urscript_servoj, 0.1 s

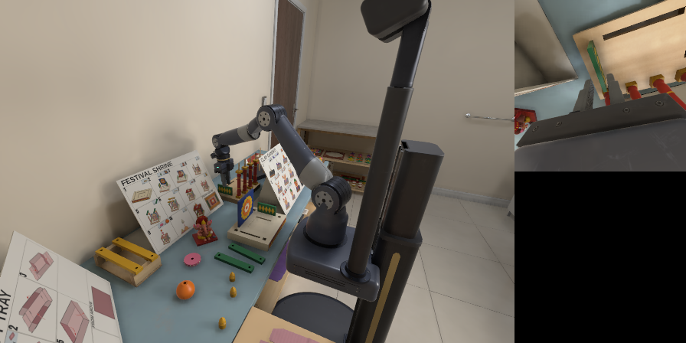R joints 16 55 57 -2 74 -13, 595 -157 89, -12 0 -99, -4 -100 0, 26. Torso joints 477. Base. Camera -4 801 632, 37 -84 -39, -91 -42 3
servoj([0.2761, 0.9615, 0.9943, -0.0285, 1.2982, -0.2282])
rq_move(195)
set_torso([0.477])
set_base([0.000, 0.000, 0.0000])

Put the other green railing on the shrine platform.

servoj([0.2772, 0.9776, 1.0117, -0.0333, 1.2574, -0.2349])
set_base([0.000, 0.000, 0.0001])
